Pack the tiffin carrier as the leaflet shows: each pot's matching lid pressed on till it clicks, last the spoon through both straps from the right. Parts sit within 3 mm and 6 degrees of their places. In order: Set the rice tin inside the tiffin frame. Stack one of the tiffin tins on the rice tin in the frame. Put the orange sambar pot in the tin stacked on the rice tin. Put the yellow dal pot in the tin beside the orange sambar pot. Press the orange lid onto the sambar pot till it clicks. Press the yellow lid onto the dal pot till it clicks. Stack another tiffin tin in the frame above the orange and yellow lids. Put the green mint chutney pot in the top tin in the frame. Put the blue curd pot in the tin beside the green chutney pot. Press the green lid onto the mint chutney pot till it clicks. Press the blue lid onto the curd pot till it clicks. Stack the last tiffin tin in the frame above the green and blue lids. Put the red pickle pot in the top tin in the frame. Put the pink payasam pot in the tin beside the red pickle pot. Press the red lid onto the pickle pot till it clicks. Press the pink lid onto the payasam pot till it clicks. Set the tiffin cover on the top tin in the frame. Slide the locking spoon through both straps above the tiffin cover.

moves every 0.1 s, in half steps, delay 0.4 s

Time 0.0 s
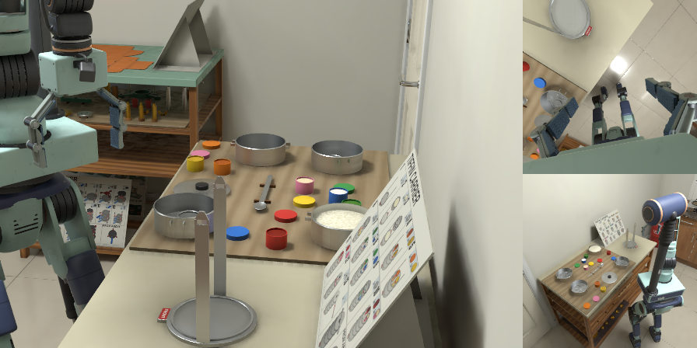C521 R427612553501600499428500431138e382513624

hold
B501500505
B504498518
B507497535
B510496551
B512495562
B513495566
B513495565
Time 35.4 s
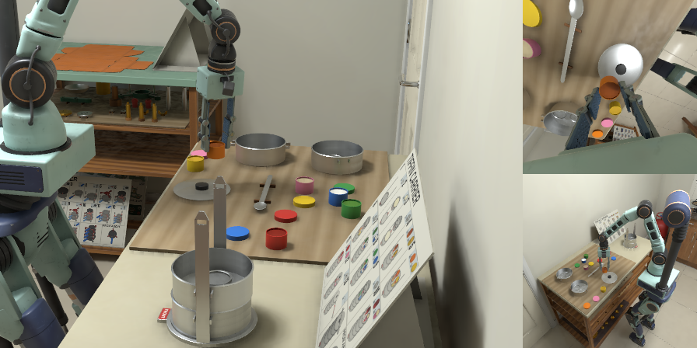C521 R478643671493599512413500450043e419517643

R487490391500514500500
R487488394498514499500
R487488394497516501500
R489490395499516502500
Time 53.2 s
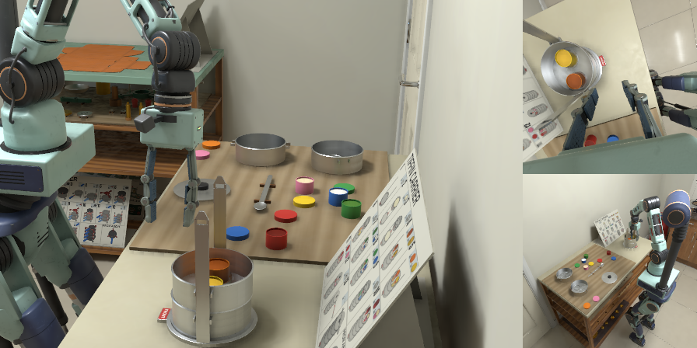C521 R465635552498599485402501521056e419519616

R506510630507494500500
R507510633507492500500
R506510630507492500500
R506510630507494500500
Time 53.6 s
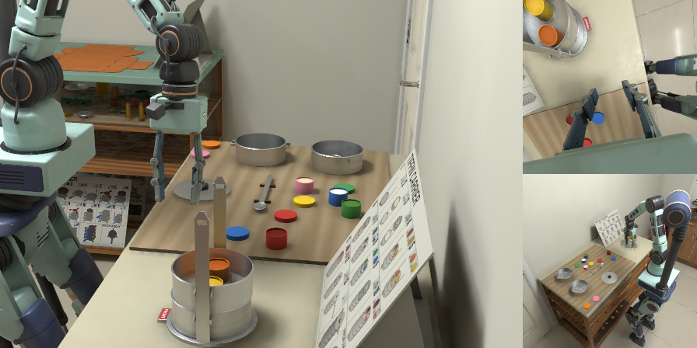C521 R466638584499599490401500515056e409513628

R507510633509494501500
R507510633509492501500
R507508629507492500500
R507508629508494498500
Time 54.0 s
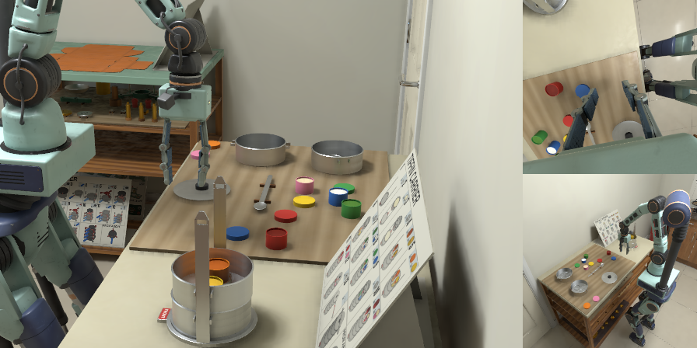C521 R467640609500600493401500511056e405511632

R507510633510494499500
R508510631509492501500
R508510631507492500500
R507510633507492500500
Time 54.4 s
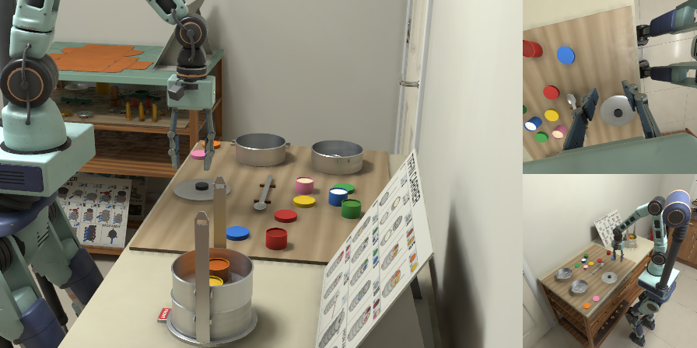C521 R468642642500600498400500505056e404511639

R506510630507494500500
R509510630509494501500
R509510632509492501500
R507510633507492500500
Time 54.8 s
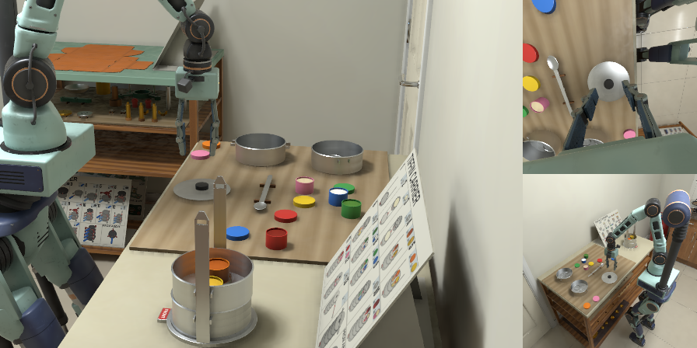C521 R468644667500600502400500500056e408512644

R507510633507492500500
R508510631507492500500
R510510628508494498500
R507510629508494498500
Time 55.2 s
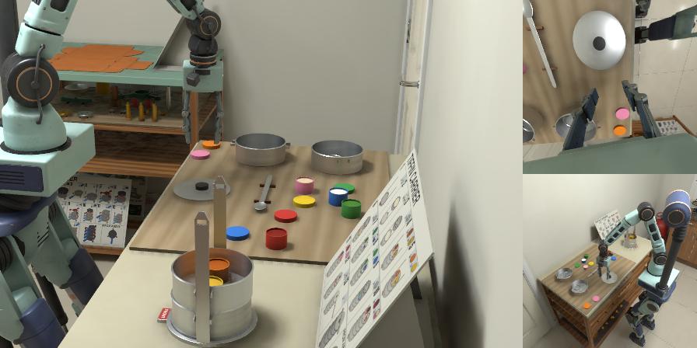C521 R469646699499600507400499494056e417518656

R506508619507496500500
R506508605504498500500
R508506583504498500500
R505506567
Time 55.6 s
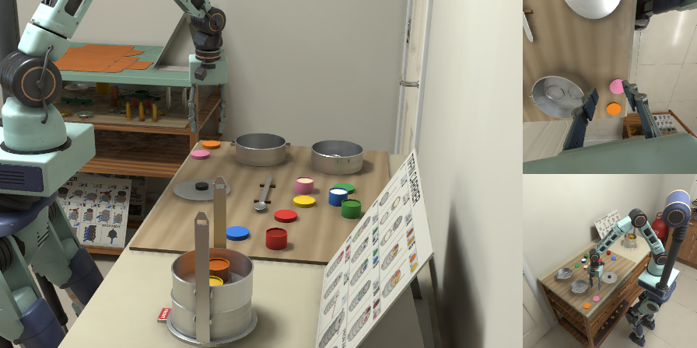C521 R470648724499599511401500489056e422523666

R504504546
R502502529
R502500513
hold
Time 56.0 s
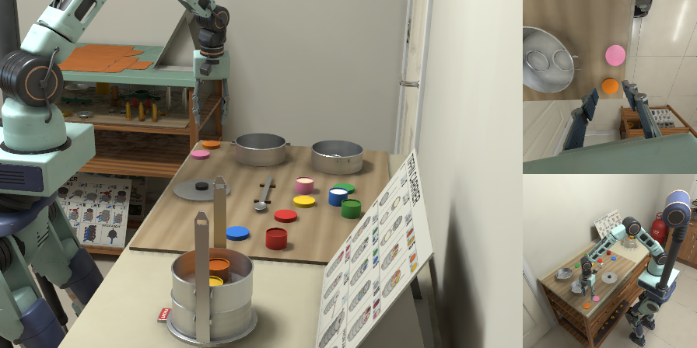C521 R470650745498599513401499487056e426532677

hold
R500500500
hold
hold
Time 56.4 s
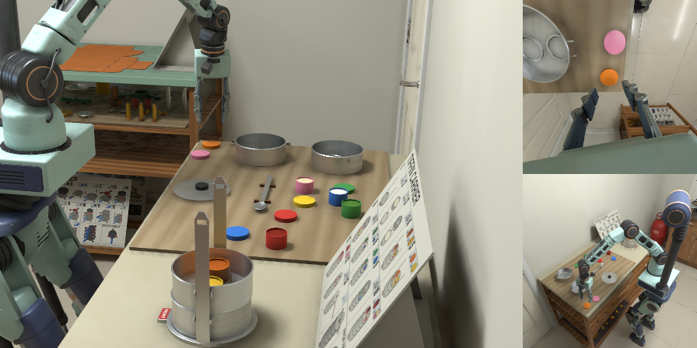C521 R471650751498599514401500487056e427535682

R499518502500500500507e509508501
R499538502e515518506
R500556504e516526516
R497560505e516528521
R498554503e513524517
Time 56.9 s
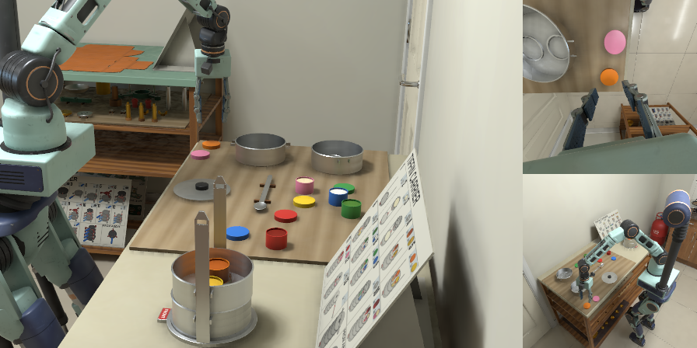C521 R470651751498599514401500487057e428536681

R500542500e512520511
R500528500
R500520500
R500510500
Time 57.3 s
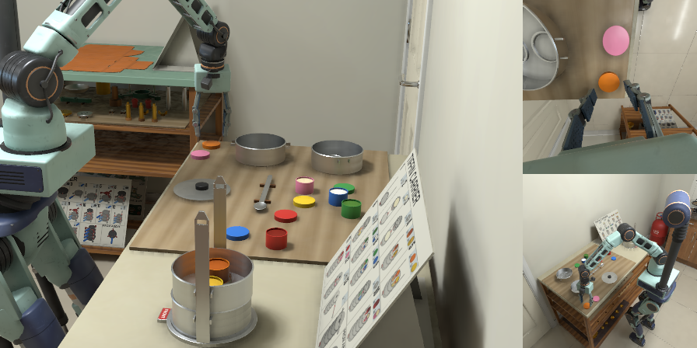C521 R470664752498599514401500487063e431541685

R500504500
hold
hold
R500500500500500500477
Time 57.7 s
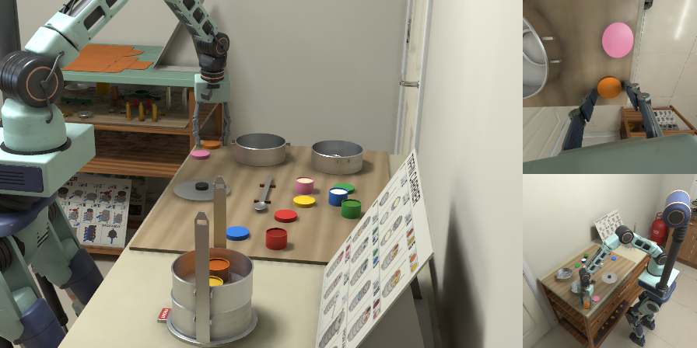C521 R470668752498599514401500487063e432543686

hold
hold
hold
hold
hold
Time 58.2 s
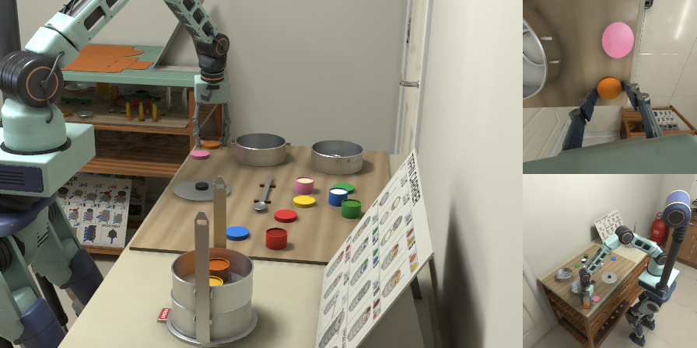C521 R470668752498599514401500487058e433544687

R500488500
R500468500
R500444493
R500422479
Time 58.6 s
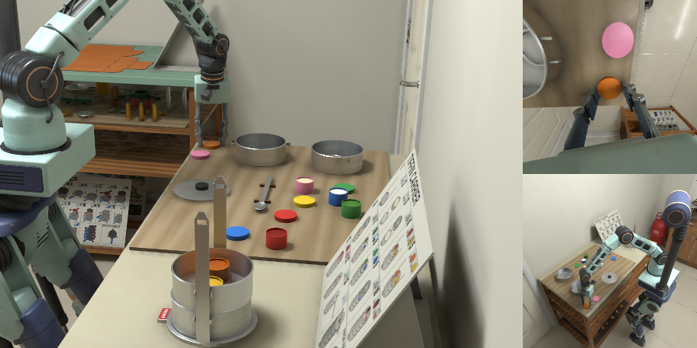C521 R470668752498599514401500487050e433544687

R499422449500502500500
R496446407
R494472379499504502500
R494484370499506502500
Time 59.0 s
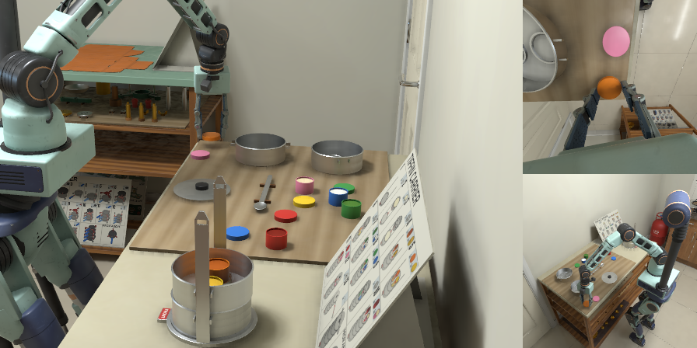C521 R470660751498599514401500487050e431540684

R493490367
R493492367497504501500
R495492368497504501500
R494492370499504502500
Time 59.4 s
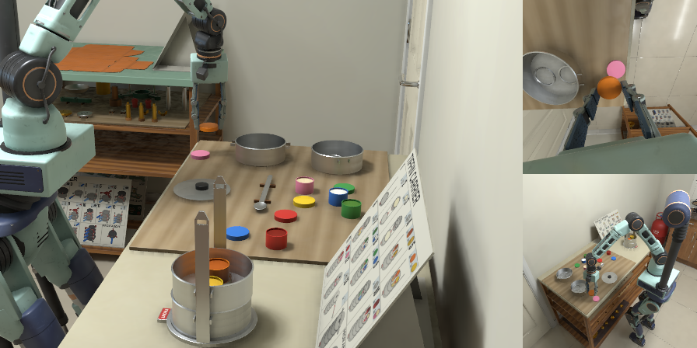C521 R470649730499599515401500489050e425527671

R493490367499504502500
R495490368499506502500
R495490368497506501500
R494492370497504501500
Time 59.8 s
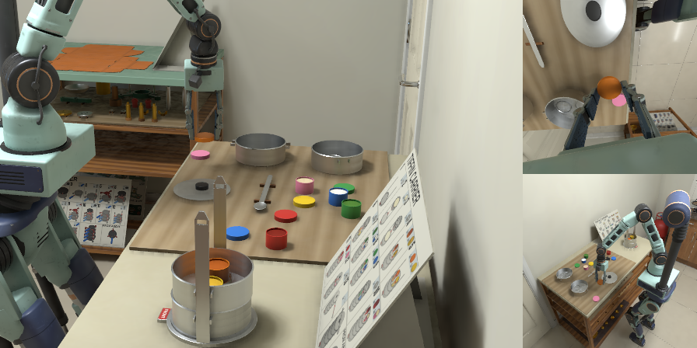C521 R469647701500599514400501492050e418518656

R494492370499504502500
R494492370499504502500
R495490368497504501500
R496490371497506501500
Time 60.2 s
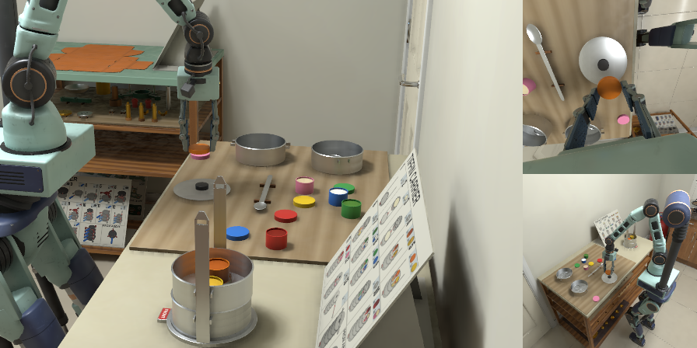C521 R468645672500599515400500496050e411514644

R497492369
R498492367500504500500
R496490366498504499500
R495490368497506501500
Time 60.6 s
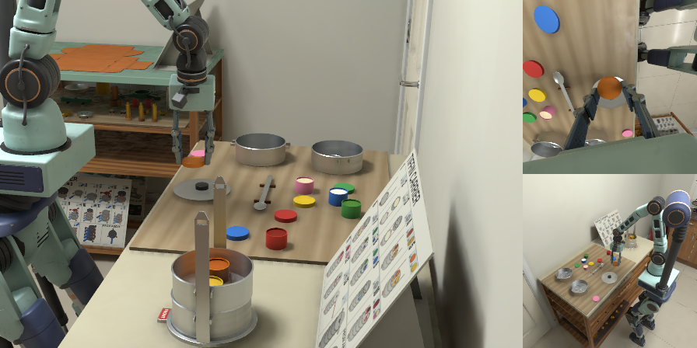C521 R467643644500599514400500499050e405512636

R496492371497506501500
R497492369497504501500
R496492366498504499500e523514451
R496492366498504499500
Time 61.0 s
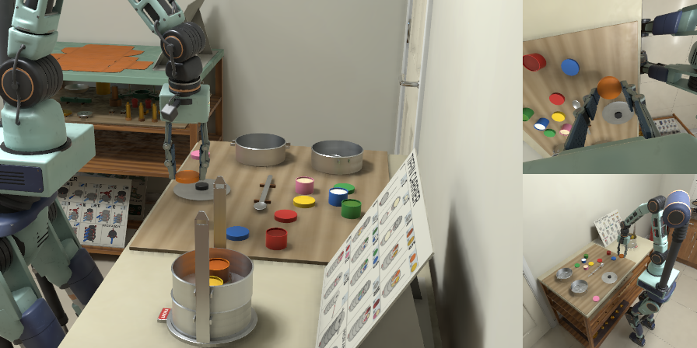C521 R466641615501599515400500503050e406512630

R495492368500506500500
R496490371
R496490371497504501500
R497492369497506501500
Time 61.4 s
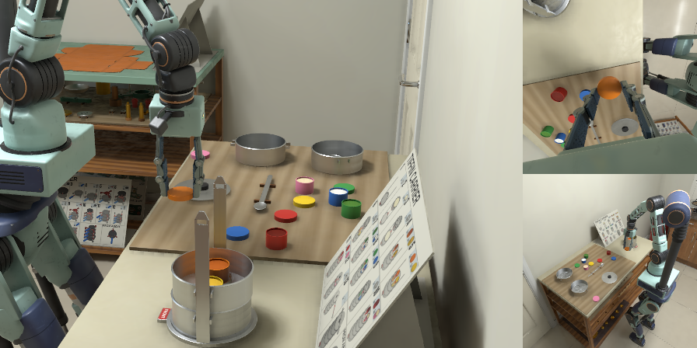C521 R466639586501599514400500507050e411515621

R506492374498506499500
R524492378
R545494397498504499500
R566498430
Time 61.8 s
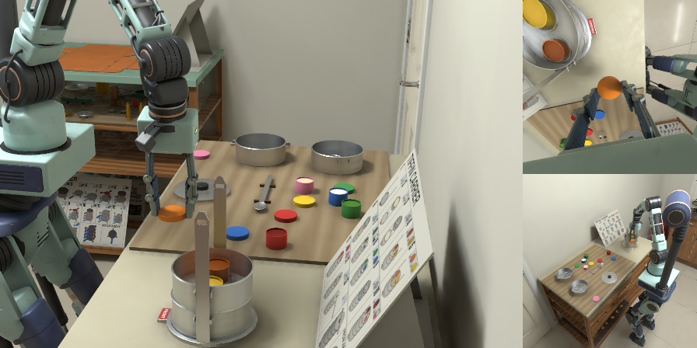C521 R465637554501599514401499511050e420523605

R572498459
R568500479
R553500489
R537500496
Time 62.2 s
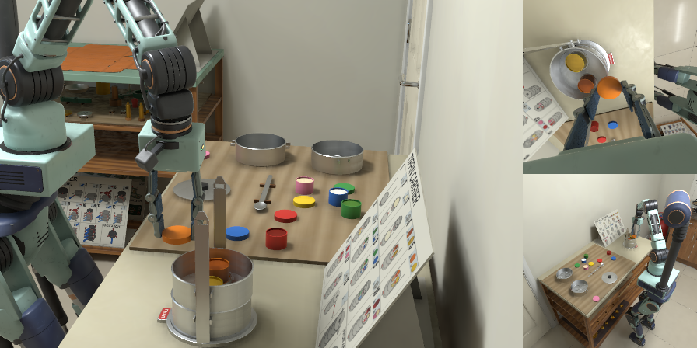C521 R472635533501599515401499513050e426532593

R522500499
hold
R503500499
hold
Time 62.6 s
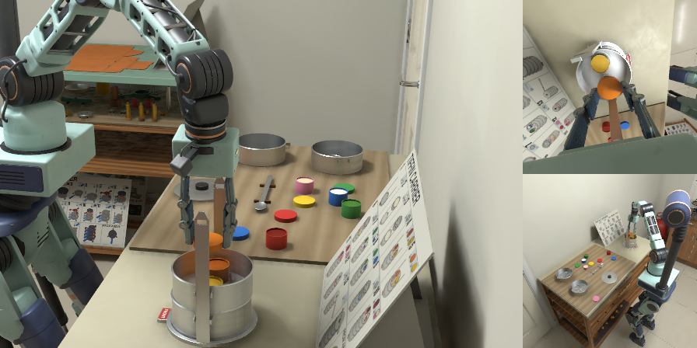C521 R485635529501599514401499513050e433542588

hold
hold
hold
hold
R500514516
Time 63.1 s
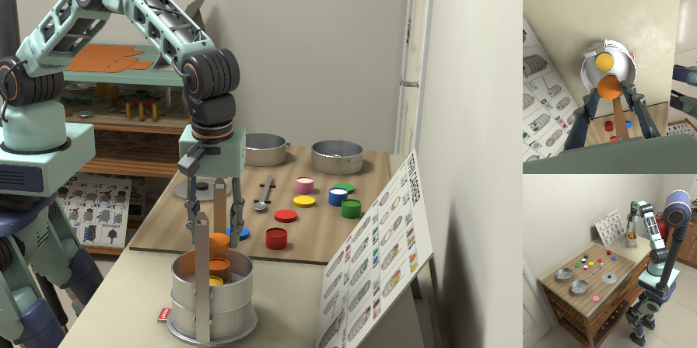C521 R487635529502599514401500513050e435544587

R501530531
R501544531
R500548521
R500544512
R500532504
R500526500
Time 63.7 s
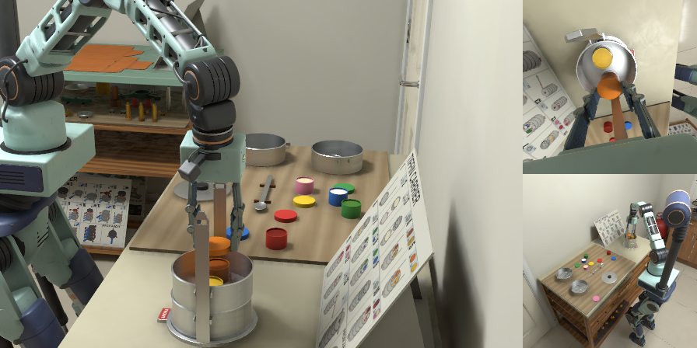C521 R487640533502599514401500513050e435543589

R497524501
R497522501
R496526502
hold
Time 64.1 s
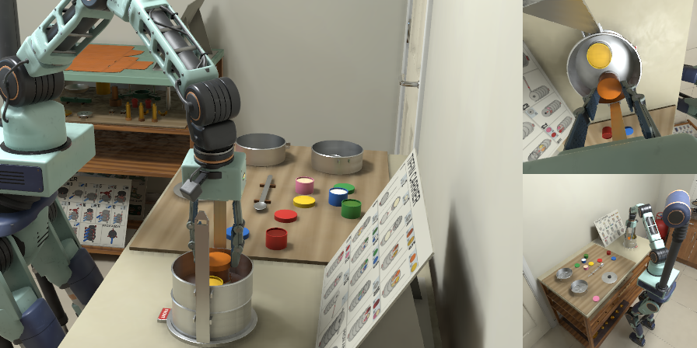C521 R487648535502599514401500513050e436544589

R497524501
R497510501
R498498499
R498496499
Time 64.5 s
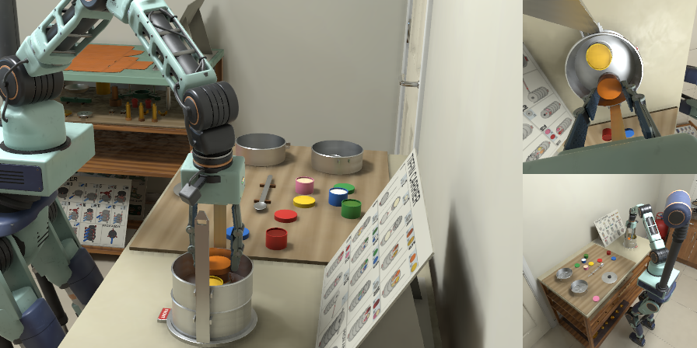C521 R487649535503599513401501513051e437544589

hold
hold
hold
R501498498500500500510
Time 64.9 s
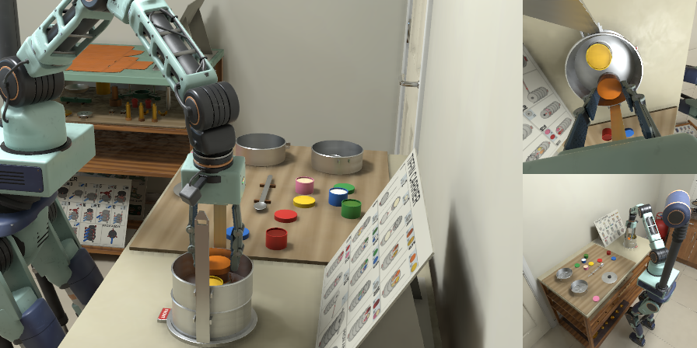C521 R486649535502599514401500513050e436544589

R500500500500500500507
hold
R500500500
hold
hold
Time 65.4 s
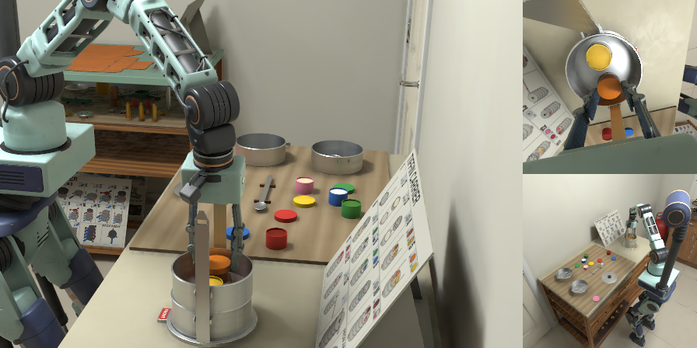C521 R487649535502599514401500513056e436544589

R500498500
R500482500
R497460501
R476442505
R451438509
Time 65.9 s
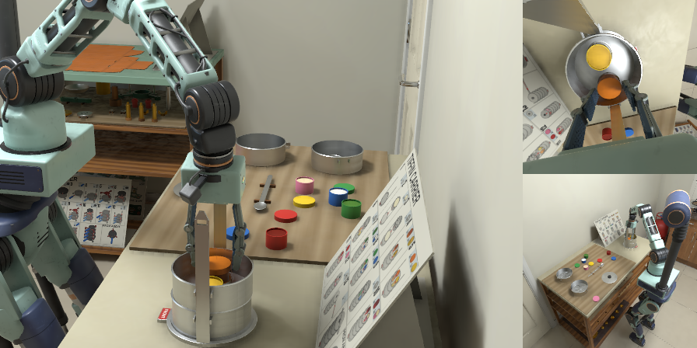C521 R486649535502599514401500513058e436544589

R414454513
R392480523500498500500
R407500553500488500500
R440508583502474501500
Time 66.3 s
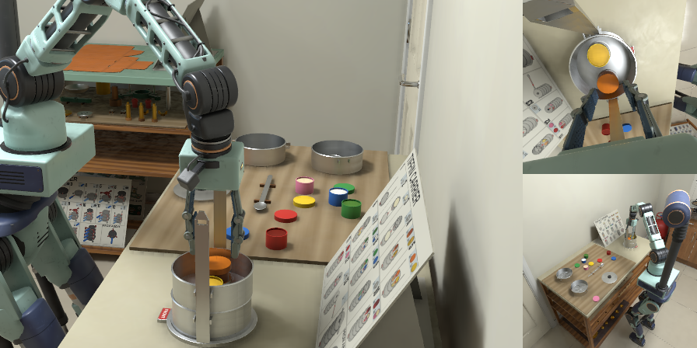C521 R485641535502599514401500513058e434540591

R493510593501458503500
R533510583501448503500
R550512577502444501500
R551512576502442501500
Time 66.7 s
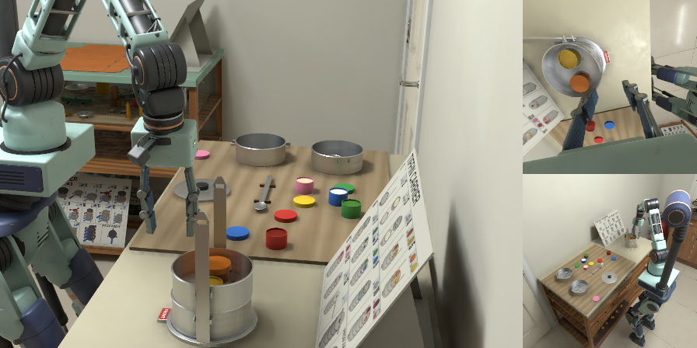C521 R463636543502599513400501507058e420524601

R550510573500442500500
R551510571500444500500
R550510570502446501500
R549510572502444501500
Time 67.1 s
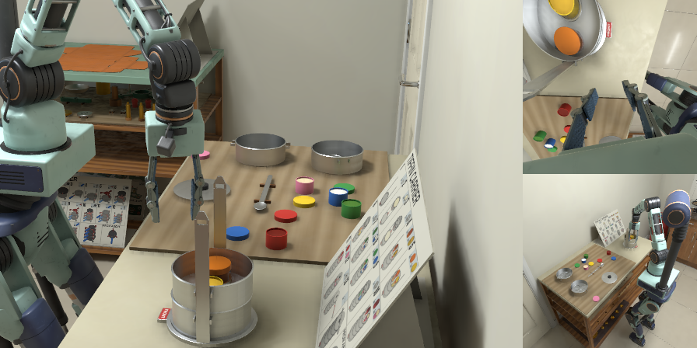C521 R468638560497599513403500475058e420523606

R550510573501444498500
R553510572501444498500
R551510571500444500500
R550510573500442500500
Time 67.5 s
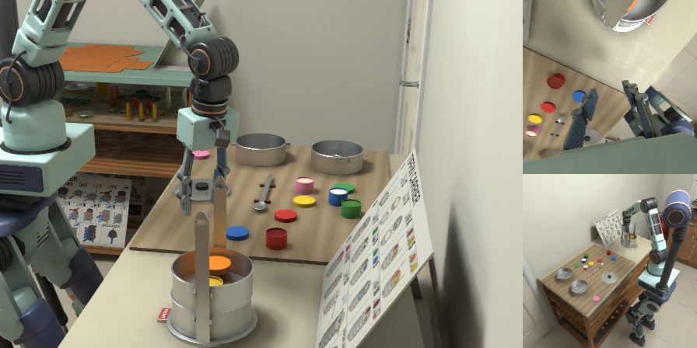C521 R479640575491599510423499436058e425523611

R550508573501444498500
R550510570501446498500
R550510570500444500500
R551510571502442501500
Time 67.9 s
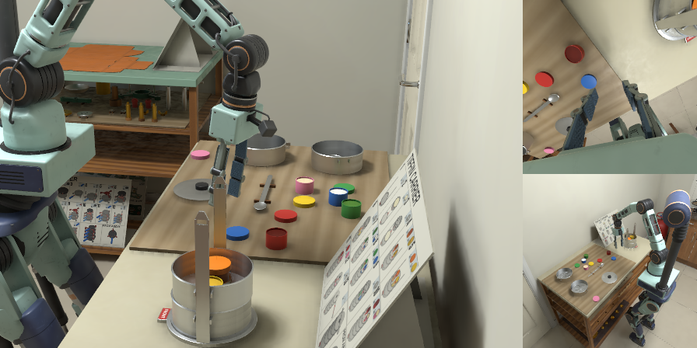C521 R490642591487599506456499410058e430525615

R550510570503444499500
R550510570501444498500
R550510573501444498500
R552510574500444500500
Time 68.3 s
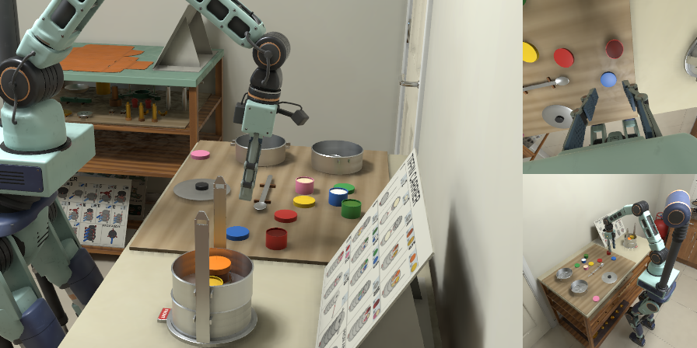C521 R500644607486599500498499400058e437529620

R551510571500446500500
R552510574501446498500
R553510572501454498500
R553510572501462498500
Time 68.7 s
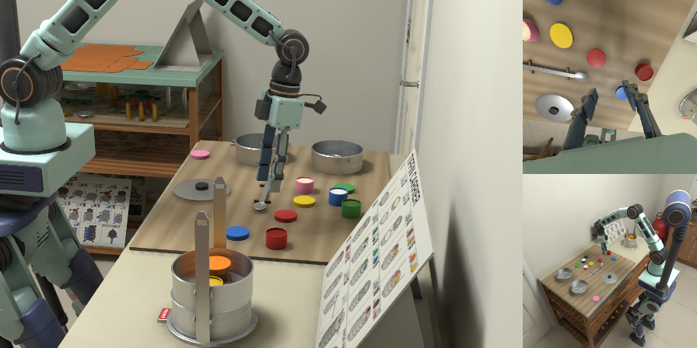C521 R512647625487599494544500410058e446536626

R545510565501478498500
R536508553501490498500
R525506537
R516504521500498500500
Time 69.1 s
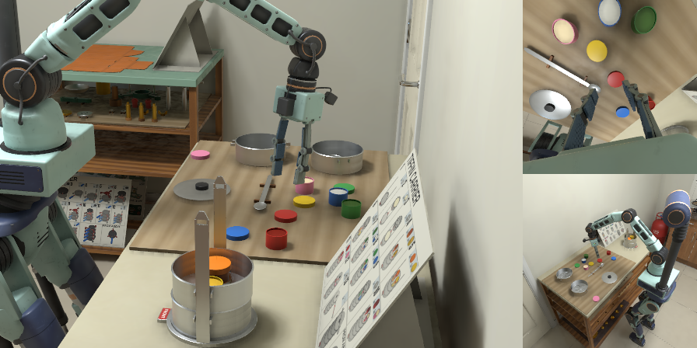C521 R524649641490599489574500433058e454544633

R508500509
hold
R500500500
hold
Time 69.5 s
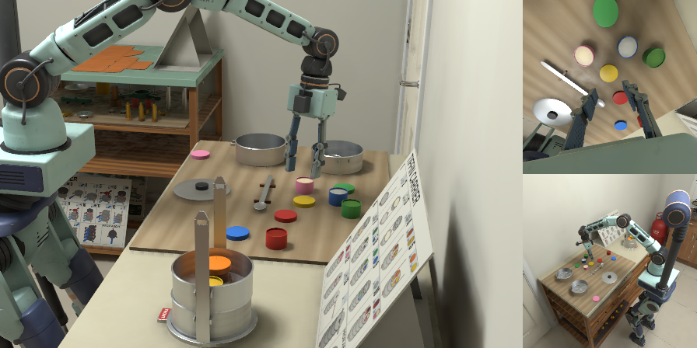C521 R530650651491599489579500439058e457549637

hold
hold
R501518498500500500506
R499538497
R499554497e512522491
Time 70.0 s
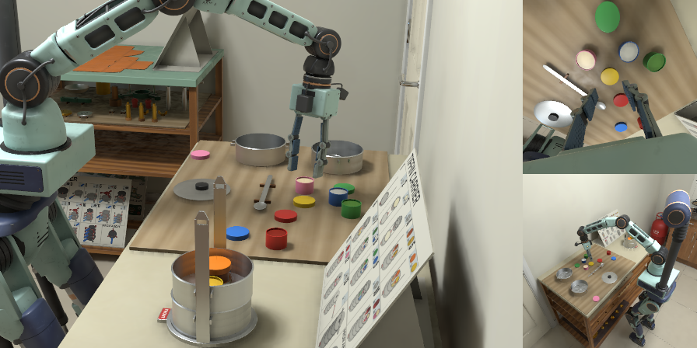C521 R531651652491599489580500439058e458550638

R500560496
R500552496
R498542499
R500528500
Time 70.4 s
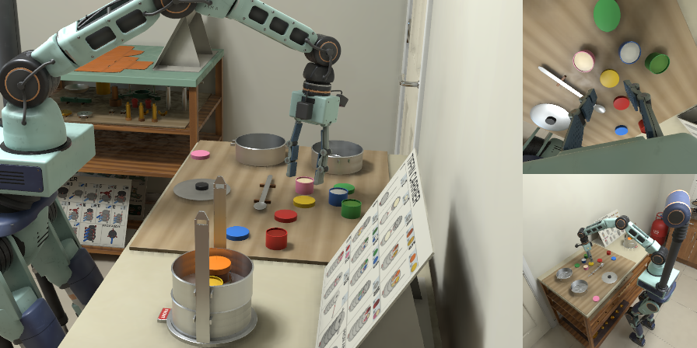C521 R531656652491599489580500439064e459552638

R500520500
R500510500
hold
hold
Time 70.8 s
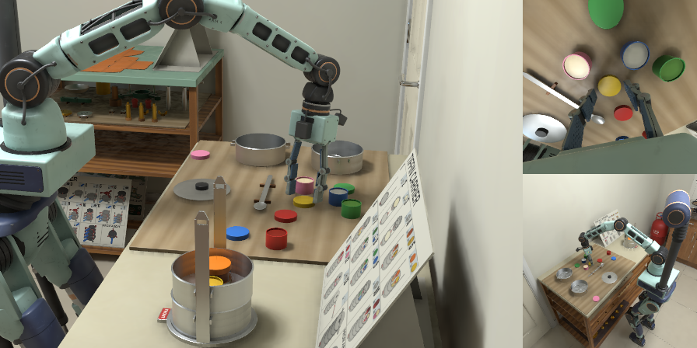C521 R531666652491599489580501439064e462557637

hold
R501500498500502500477
hold
hold
hold
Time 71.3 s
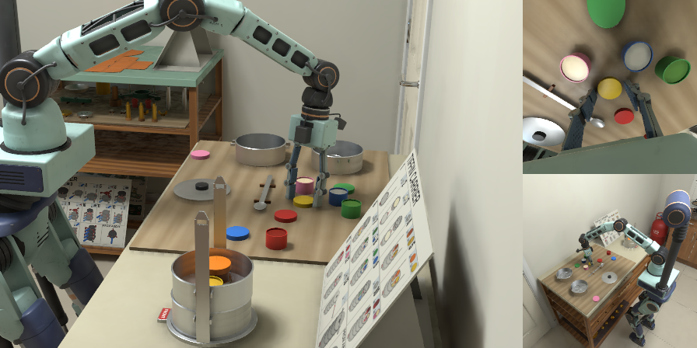C521 R531668652491599489580500440064e463558637

hold
hold
R500496500
R500480500
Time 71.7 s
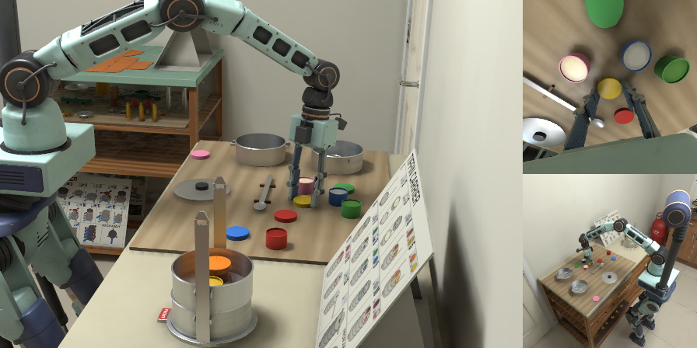C521 R531668651491599489579500439051e463558637

R498458499
R493432492500498500500
R486418480500496500500
R467432453500494500500
